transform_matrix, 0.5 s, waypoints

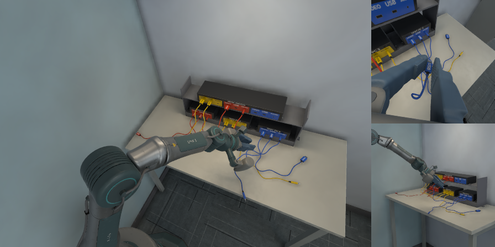R 631 -361 178, 50 -53 -69, -80 -58 -13, 14. Base. Camera 125 -372 945, 54 34 -77, 38 -91 -13
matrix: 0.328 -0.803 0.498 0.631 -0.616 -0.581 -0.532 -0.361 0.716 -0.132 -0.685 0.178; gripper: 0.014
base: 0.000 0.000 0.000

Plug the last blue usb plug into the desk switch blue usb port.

matrix: 0.424 -0.350 0.835 0.718 -0.247 -0.932 -0.265 -0.379 0.871 -0.094 -0.482 0.200; gripper: 0.005
